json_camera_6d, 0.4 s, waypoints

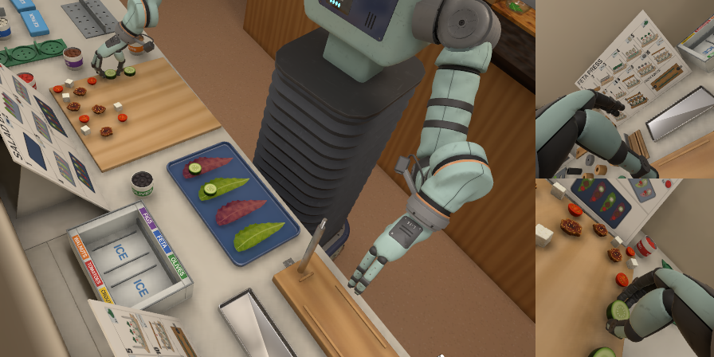R -442 -298 1300, -17 63 76, -92 17 -35, 26, tips 13 21 104, 18 59 105, 3 60 105. L 169 141 741, -17 62 76, 68 -49 55, 81, tips 13 10 103, 18 -89 104, 3 -90 105. Base. Camera 908, 17 -63 -76
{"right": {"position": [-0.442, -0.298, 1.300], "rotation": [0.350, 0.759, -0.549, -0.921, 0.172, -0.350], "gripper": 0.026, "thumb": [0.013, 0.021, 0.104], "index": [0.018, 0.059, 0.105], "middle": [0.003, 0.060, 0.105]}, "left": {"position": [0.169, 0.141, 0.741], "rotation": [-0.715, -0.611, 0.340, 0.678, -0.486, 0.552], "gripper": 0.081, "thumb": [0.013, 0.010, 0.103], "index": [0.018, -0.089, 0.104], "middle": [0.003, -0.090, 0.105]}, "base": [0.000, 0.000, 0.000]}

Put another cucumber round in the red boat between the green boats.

{"right": {"position": [-0.407, -0.306, 1.239], "rotation": [0.366, 0.756, -0.543, -0.914, 0.184, -0.361], "gripper": 0.011, "thumb": [0.013, 0.026, 0.103], "index": [0.017, 0.054, 0.104], "middle": [0.003, 0.056, 0.104]}, "left": {"position": [0.169, 0.141, 0.741], "rotation": [-0.715, -0.612, 0.339, 0.678, -0.486, 0.551], "gripper": 0.081, "thumb": [0.013, 0.010, 0.103], "index": [0.018, -0.089, 0.104], "middle": [0.003, -0.090, 0.105]}, "base": [0.000, 0.000, 0.000]}
